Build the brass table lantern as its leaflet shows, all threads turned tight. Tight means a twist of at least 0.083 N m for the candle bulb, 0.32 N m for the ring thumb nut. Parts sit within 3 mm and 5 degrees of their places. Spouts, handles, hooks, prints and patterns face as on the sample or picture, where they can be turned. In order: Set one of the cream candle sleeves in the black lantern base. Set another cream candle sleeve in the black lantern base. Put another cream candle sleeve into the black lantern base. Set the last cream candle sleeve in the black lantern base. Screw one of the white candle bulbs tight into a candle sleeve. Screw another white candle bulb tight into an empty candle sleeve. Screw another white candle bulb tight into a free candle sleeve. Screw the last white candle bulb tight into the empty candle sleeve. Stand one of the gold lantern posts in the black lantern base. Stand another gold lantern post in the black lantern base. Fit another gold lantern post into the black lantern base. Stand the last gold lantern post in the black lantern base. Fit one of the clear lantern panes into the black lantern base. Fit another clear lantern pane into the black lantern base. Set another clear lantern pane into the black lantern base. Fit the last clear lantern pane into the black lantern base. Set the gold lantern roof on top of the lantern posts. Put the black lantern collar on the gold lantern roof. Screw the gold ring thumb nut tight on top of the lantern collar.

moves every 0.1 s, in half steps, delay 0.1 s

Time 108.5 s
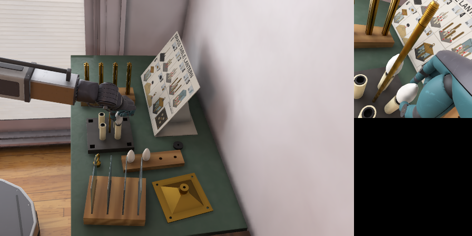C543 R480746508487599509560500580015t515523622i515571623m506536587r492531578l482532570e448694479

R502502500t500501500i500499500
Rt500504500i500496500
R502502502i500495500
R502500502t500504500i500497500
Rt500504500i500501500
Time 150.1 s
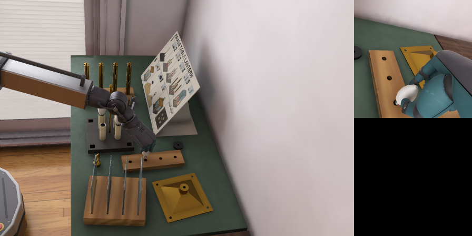C543 R508756482507599513587500450006t515529621i516567623m507532574r492528567l483530558e452702489

R422432535
R411436543
R408444549m500501498r500501498
R405452551
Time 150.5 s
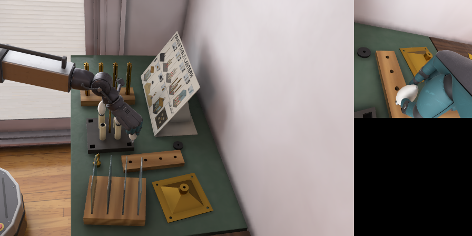C543 R490742490508599513587500450006t515529621i516567623m507532571r492528565l483531556e433690497

R409462553
R418480548
R433498541
R449516533
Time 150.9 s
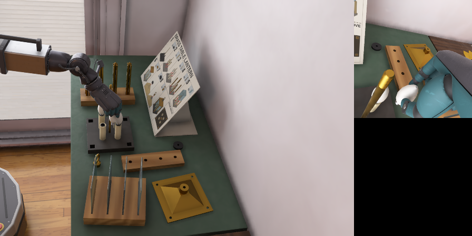C543 R471735501508599513587500450006t515529621i516567623m507533570r492529564l483531556e415685505

R468528524
R486532510500500500500
R497526504
hold
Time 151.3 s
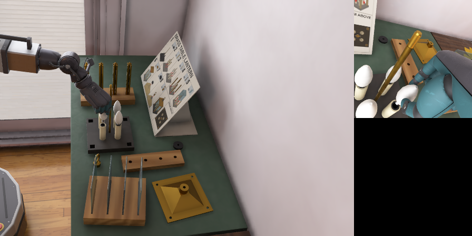C543 R465741505508599513587499450006t515529621i516567623m507533570r492529564l483531556e410690508

hold
R500500500
hold
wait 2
R500504500
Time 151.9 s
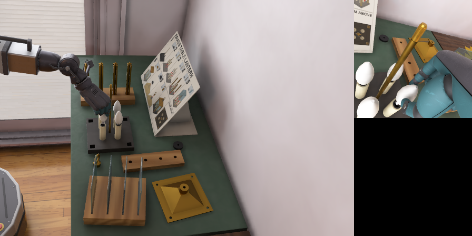C543 R465741505508599513587500450006t515529621i516567623m507533570r492529564l483531556e410690508

hold
R500504498
R500506498
R500506500
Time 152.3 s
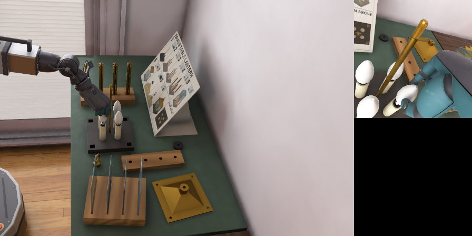C543 R465743505508599513587500450006t515529621i516567623m507533570r492529564l483531556e410691508

R500504500
R502504500
R502506498
R502508500
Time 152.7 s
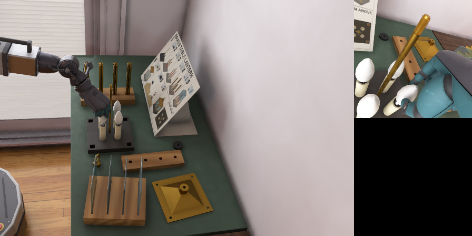C543 R464744505508599513587500450006t515529621i516567623m507533570r492529564l483531556e410692508

R502508500
hold
hold
R502500500
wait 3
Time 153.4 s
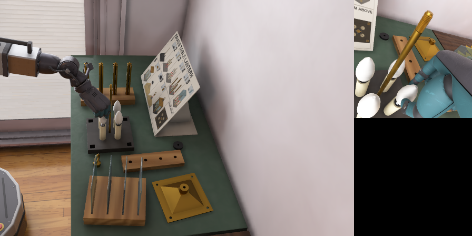C543 R465744505508599513587500450006t515528621i516566623m507533570r492529564l483531556e410693508

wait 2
R500502500500512500500
R500504500500528500500
R500504500500548502500
R500504502500566502500
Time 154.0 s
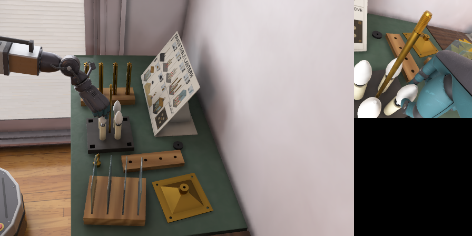C543 R464744505510599511575500433006t516529621i516567623m507533570r492529564l483531556e411693513

R502504502500580500500
R502504502500586500500
R502504502500584502500
R502504502500574502500
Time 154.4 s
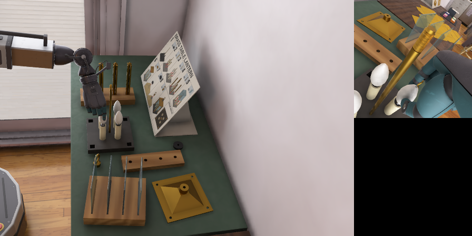C543 R464744505515599503522500402006t515528621i516566623m507533570r492529564l483531556e422693525

R502504502498556502500
R502502500500538502500
R502502500500520502500
hold
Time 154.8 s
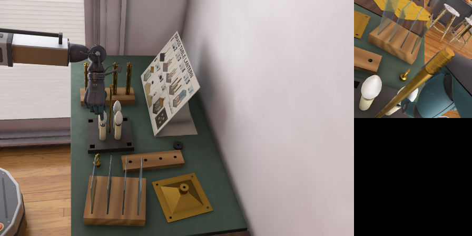C543 R464744505515599498491499400006t515529621i516566623m507533570r492529564l483531556e431693530

hold
R502504498t502508498i501492499r500500499
R502506498t500503499i500497499
Rt500499500i500501500r499500500
R502504500r499500500
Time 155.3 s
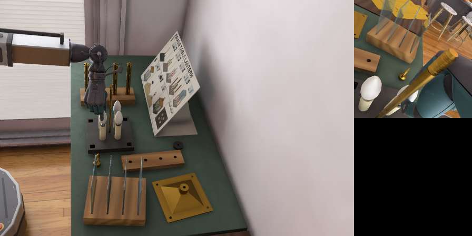C543 R464744505515599498491499400008t515527621i516567623m507533570r492529564l483531556e431693530

R497502504500494500500i500501500r500500499
R491500507500486500500t500499500i500501500r500500499
R486500502502460500500
R482500495502436500500
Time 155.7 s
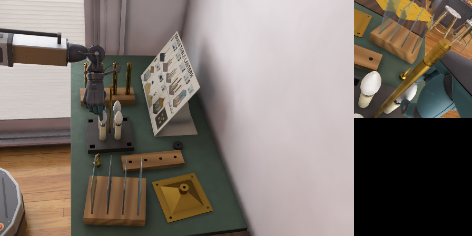C543 R463745506515599500506499400010t515526622i516571623m507533570r492529565l483531557e425693528

R492500485500432500500
R508500477500438500500
R514500474500440500500t500499500m500500505r500500503l500499504
R514500474500440498500i499501500m500501505r500501506l500499507
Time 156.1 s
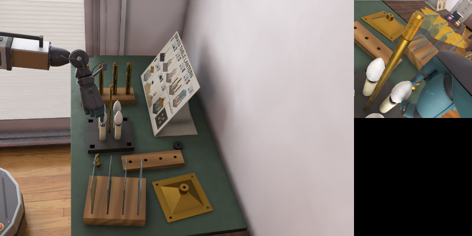C543 R463745502512599507553500415011t515525622i516569623m507533571r492529565l483531557e414693517

R515500492502436498500t500499500m500500508r500501506l500501508
R517500511502436498500m500500506r499502505l500501506
R517498519500452498500t501501500m499500505r500501503
R517500519500472498500m499501503r500500502
